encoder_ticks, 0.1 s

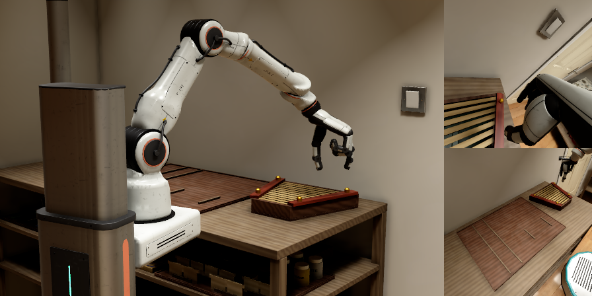R joints 21 30 88 -49 42 52, 707 -311 987, 1 -1 -100, 54 -84 1, 45, tips 22 21 177, 21 113 178, 9 62 105, -14 57 94, -30 55 83. Torso joints 530. Base. Camera -1279 -960 1414, 87 47 -18, 47 -88 0
2281,2392,3048,1489,2531,2642,45,22,21,177,21,113,178,9,62,105,-14,57,94,-30,55,83,530,0,0,2048

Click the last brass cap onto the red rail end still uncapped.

2279,2359,3060,1505,2561,2604,46,21,20,177,22,112,178,9,62,105,-14,57,94,-30,56,85,530,0,0,2048
